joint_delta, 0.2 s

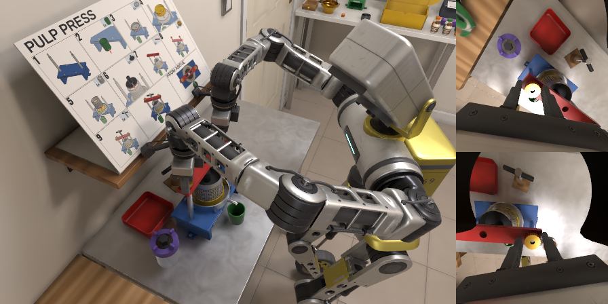R joints 113 29 -93 93 -74 97 -106, 453 -107 241, 6 -4 -100, -17 -99 3, 39. L joints 115 13 -105 62 114 -90 44, 543 67 241, 6 -3 -100, -5 -100 3, 39. Torso joints 401. Base. Camera 439 612 894, -1 -71 -71, -100 2 -1

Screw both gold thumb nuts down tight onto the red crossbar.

R491501515499494508231500 L515497470498530515765500 T499 B500500500
